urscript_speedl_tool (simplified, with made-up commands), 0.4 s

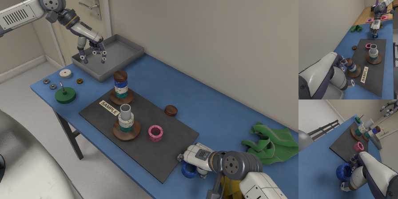R 181 643 266, 9 99 11, -78 0 63, 48, tips 15 4 125, 15 90 126, 6 44 74, -10 40 66, -21 39 59. L -184 442 588, 3 97 -24, -99 0 -11, 30, tips 15 -16 124, 15 -78 125, 6 -44 74, -10 -40 66, -21 -39 59. Camera 675, 4 74 67, 100 -5 0

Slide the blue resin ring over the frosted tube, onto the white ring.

right: speedl(in_tool([0.000, 0.000, 0.000, 0.00, 0.00, 0.00]), a=5)
right: rq_move(150)
right: set_thumb([0.000, 0.016, 0.000])
right: set_index([-0.002, -0.019, 0.000])
right: set_middle([0.000, 0.000, 0.000])
right: set_ring([0.000, 0.000, 0.000])
right: set_little([0.000, 0.000, 0.000])
left: speedl(in_tool([0.000, 0.000, 0.000, 0.00, 0.00, 0.00]), a=5)
left: rq_move(175)
left: set_thumb([0.000, 0.000, 0.000])
left: set_index([0.000, 0.000, 0.000])
left: set_middle([0.000, 0.000, 0.000])
left: set_ring([0.000, 0.000, 0.000])
left: set_little([0.000, 0.000, 0.000])
